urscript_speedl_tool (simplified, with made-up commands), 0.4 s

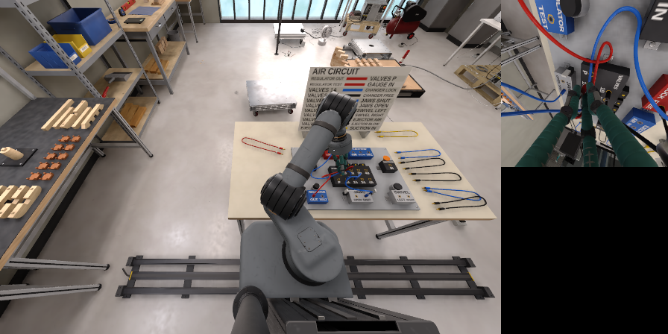R 468 727 445, 38 86 -34, -65 51 56, 15. Base. Head 0 57. Camera 835, 0 84 54, 100 0 0

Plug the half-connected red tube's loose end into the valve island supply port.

speedl(in_tool([0.001, 0.010, 0.019, 0.00, 0.00, 0.00]), a=5)
rq_move(255)
set_base([0.000, 0.000, 0.000])
set_head([0.00, 0.00])
